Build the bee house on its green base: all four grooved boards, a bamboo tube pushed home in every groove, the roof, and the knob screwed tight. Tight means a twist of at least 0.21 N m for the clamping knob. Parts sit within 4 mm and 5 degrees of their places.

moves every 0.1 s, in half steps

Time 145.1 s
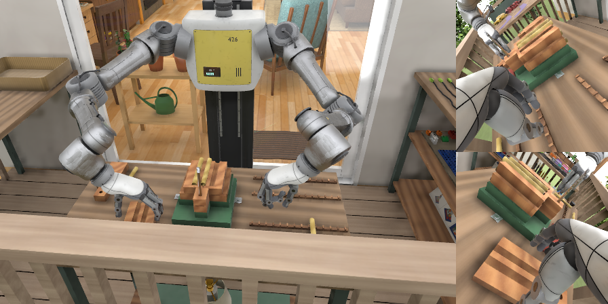C534 R429673432500600500600500500096t509495634i525607635m507607635r489607631e381615512 L531666428500600501599500490023t515469634i526430635m507429635r489456572e586636501

L584528448
L582528448
L578526448
L564522458
L545514472
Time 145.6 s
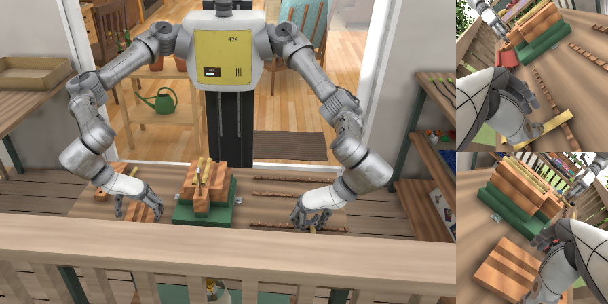C534 R429673431500600500600500500096t509495634i525607635m507607635r489607631e380615512 L550673416499600501599501490023t515469634i526430635m507429635r489456572e582627496

L523504489
L506496499498500498500
hold
hold
hold
hold
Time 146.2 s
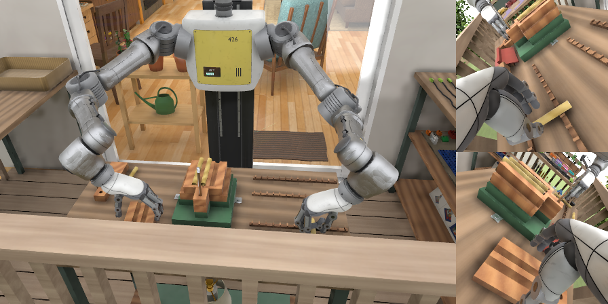C534 R429673432500600500600500500096t509495634i525607635m507607635r489607631e381615512 L552674414500600500599500490023t515469634i526430635m507429635r489456572e580625495

L497496506
hold
hold
L498498504
L498510504
L498522504t500498500i500501500m500502500
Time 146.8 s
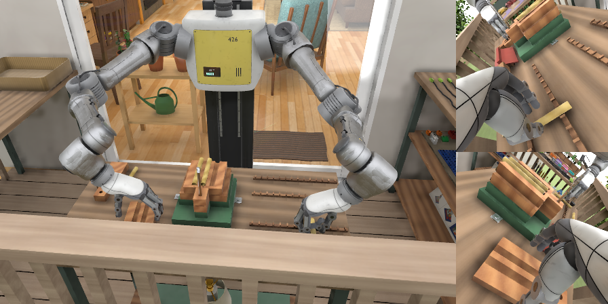C534 R429673432500600500600500500096t509495634i525607635m507607635r489607631e381615512 L551675414500600500599500490023t515469634i526430635m507429635r489456572e580626495

L498526504t501495500i500505500m500505500
L496524504t501495500
L497514506t501495500i500505500m500505500
L499504506t501496500i500505500m500505500
Lt500501500i500505500m500505500
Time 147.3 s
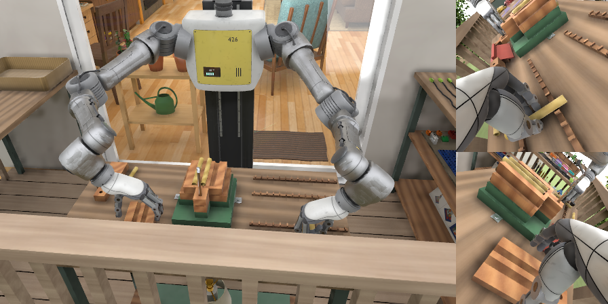C534 R429673432500600500600500500096t509495634i525607635m507607635r489607631e380615512 L551681415500600500599500490012t516464635i526436635m507436635r489456572e579628495

L498496504i500505500m500502500
Lt500495499i499501499m500501499r500500499
Lt501489497i499501499m500502498r500500498
L500494504t502484496i499502499m500504498r500500497
L498480504t501487496i499505498r500500497
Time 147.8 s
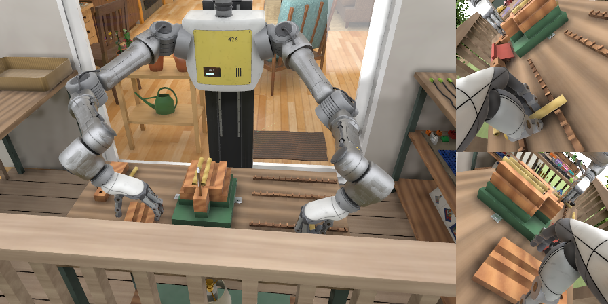C534 R429673432500600500600500500096t509495634i525607635m507607635r489607631e381615512 L551681414500600500599500490009t516463634i526437636m507437635r489456570e579627495

L493464509t501489497m500506498r500500497
L467458526t501490497i499506498r500500497
L439460549500500502500t501490497m499507497r500500497
L421462564t501489497r500500497
L412460569502500504500t501489497r500499497
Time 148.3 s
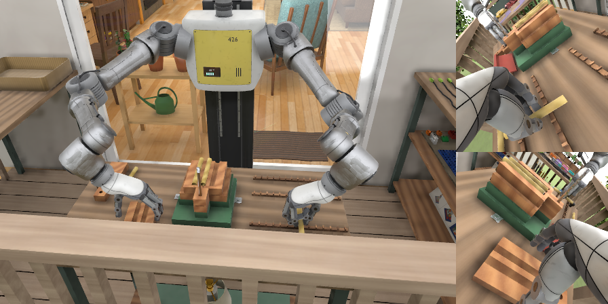C534 R429673432500600500600500500096t509495634i525607635m507607635r489607631e380615512 L541672422500600499599500490009t516462634i526437635m507437635r490456565e585634500

L407460567503500506500t501489497m500506497r500499497
L407460567t501489496r500499497
L407458567502500504500t501489496
L408458569504500503500t501489496r499499498
L408458569505500505500t501489497
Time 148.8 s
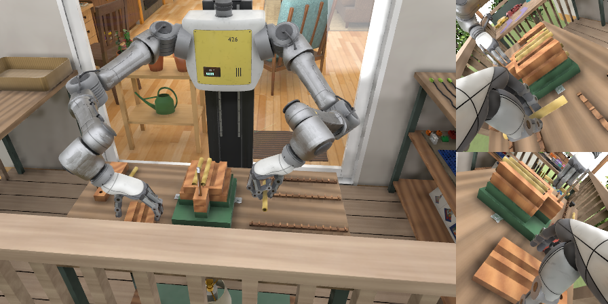C534 R429673432500600500600500500096t509495634i525607635m507607635r489607631e381615512 L517662439498600501599502490009t516463634i526437635m507437635r489455561e584641503

L407460567t501489497r500498499
L407460567502500504500t501489497r500499500
L409462567502500504500t501489497
L409468567t501489497
L415476564500500504500t500489497
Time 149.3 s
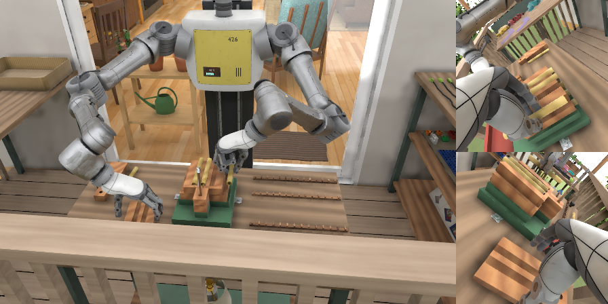C534 R429673432500600500600500500096t509495634i525607635m507607635r489607631e381615512 L493653456495600502599505490009t516463634i526437635m507438635r489453560e576644501

L435486548500500504500t500489497
L459496531t500489497
L482500516t500489497
Lt500489497
Lt500488496
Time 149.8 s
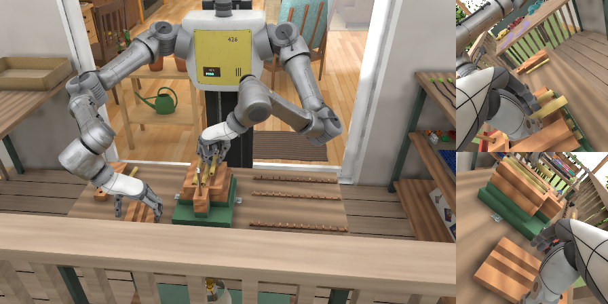C534 R429673432500600500600500500096t509495634i525607635m507607635r489607631e381615512 L483652463494600503599506490009t516463634i526437635m507438635r489453560e572646501

Lt500488496
Lt500488496
Lt500489497
L504498500t500489497
Lt500489497
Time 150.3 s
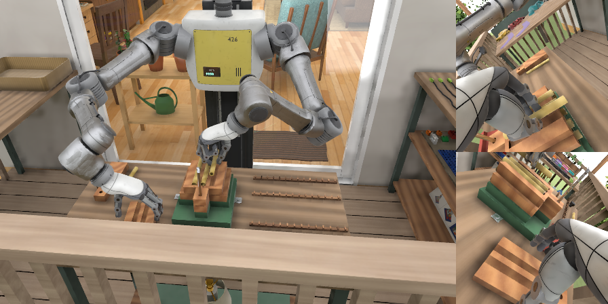C534 R429673432500600500600500500096t509495634i525607635m507607635r489607631e381615512 L484652463494600503599507490009t516463634i526437635m507438635r489453560e572646501

Lt500489496
L502496502t500489496
Lt500489496
Lt500489497
R500504504 L502502498504500500500t500489497m499505498
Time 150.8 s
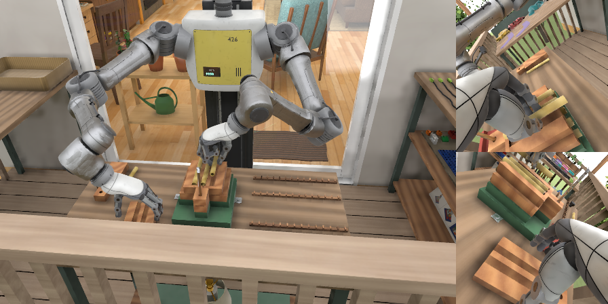C534 R429673432500600500600500500096t509495634i525607635m507607635r489607631e381615512 L484652463494600503599507490009t516463634i526437635m507438635r489453560e572646501

R500518504 L501512490510502499500t500489497
R500530502 L502516484514504498500t500494498i500502499m500502499
R502534502 L502514484510502499500t500500499i500501500m501500500
R502526504t500503500i500496500m500496500r500496500 L501508488506502499500t500501500i500499500
R500512504t501506500i500492500m500492500r500493500 L500500496m500499500
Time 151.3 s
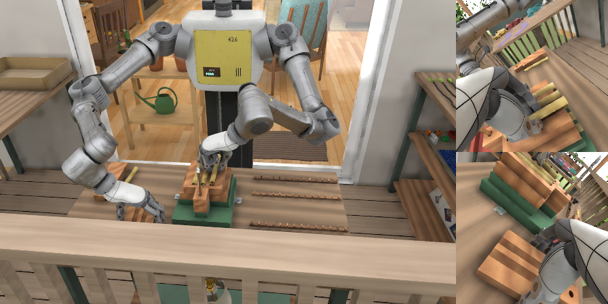C534 R429681432500600500600500500094t510496634i525606635m507606635r489607631e382619512 L484656459495599511599506489011t516464634i526437636m507437635r489453560e570645500

Rt501509500i500490500m500490500r500490500 L500496500t500501500i500498500
Rt502510500i500490500m500489500r500490500 L500492502m500498500
Rt500501500i500499500m500499500r499494500 Lt500502500i500497500m500498500
Rt501517501i499493501m500497500r500498500 Li500497500m500497500r500501502
Rt502535499i499485501m500494500r500497500 L502496502t500501500r500502505
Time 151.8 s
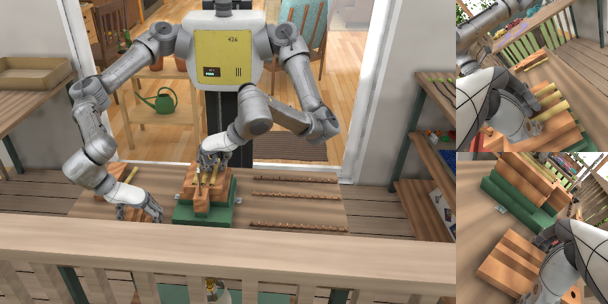C534 R429681432500600500600500500083t510499634i525598635m507598635r489598631e382619512 L484655459495599512599506489016t516466634i526433635m507434635r489454561e569644499

Rt503547495i498477499m499489499r500495500 Lm500498500r501503507
Rt503544495i499476499m499488499 Lr500502507
R504482504t503544494i499475498m499486499r500493500 L500490502r500501506
R509458507t503544494m500486499 L500478502
R520428514t502544494 L508474499500494500500t500503500i500498500m500498500
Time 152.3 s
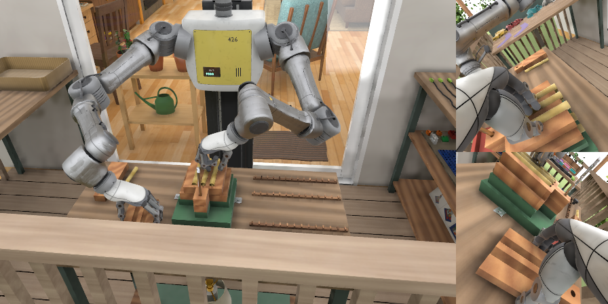C534 R430678432500600500600500500079t511502634i525598635m506599635r489599631e381618512 L484654459495599512599506489018t516466634i526432635m507432635r489457570e569643499

R537410522500502500500t502544494e488462499 L521482493500486500500
R549400526500504500500t502544494e488456499 L544492481500474498500i500498500
R556398528500504500500t502544494e494456497 L569500468500460496500
R556398530t502544494 L577508453499452494500
R556400530502502500500t502544494 L567516440499448494500
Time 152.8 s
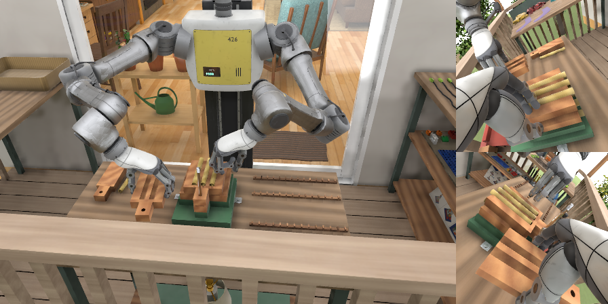C534 R442654438500600500600500498079t511502634i525598635m507598635r489599631e377606513 L496653452495599510599504515023t515469634i526430635m507430635r489457571e578644502

R554400528500504498500t502544494 L554520427499448494500
R554400528500504498500t502544494 L547528418499446494500
R562412533500504498500t502544494e513460490 L546532412497444492500
R577434541502504500500t502544494 L548534410497442492500
R590458548500506500500t502544494 L547532408497440492500
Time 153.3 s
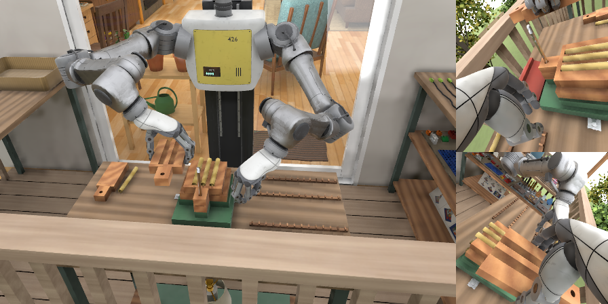C534 R457632446500600500600500494079t511502634i525598635m507598635r489599631e378595511 L509660430495600508580499560023t515469634i526430635m507430635r489457571e581645504

R597478551500506500500t502544494 L547534408497440492500
R588492548500506498500t502544494 L545532408497442492500
R571496538t502544494 L546532410497442492500
R545496527500502498500t502544494e517498490 L546534410497442492500
R520496514t502544494e511500493 L544532410495442493500
